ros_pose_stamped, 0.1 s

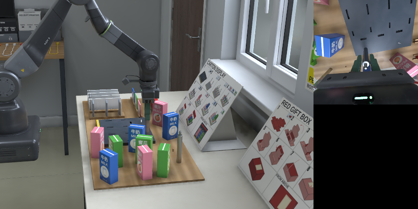R 598 -8 912, 0 0 -100, 13 99 0, 25. Base. Camera 285 -1617 1575, 20 92 -35, 98 -20 2
pose: {position: {x: 0.5978, y: -0.0084, z: 0.9125}, orientation: {x: -0.063, y: -0.998, z: 0.000, w: 0.000}}
gripper: {position: 0.0251}
base: {forward: 0.0000, left: 0.0000, turn_left: 0.000}

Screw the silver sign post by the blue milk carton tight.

pose: {position: {x: 0.5985, y: -0.0083, z: 0.9117}, orientation: {x: -0.064, y: -0.998, z: 0.000, w: 0.000}}
gripper: {position: 0.0081}
base: {forward: 0.0000, left: -0.0001, turn_left: 0.000}
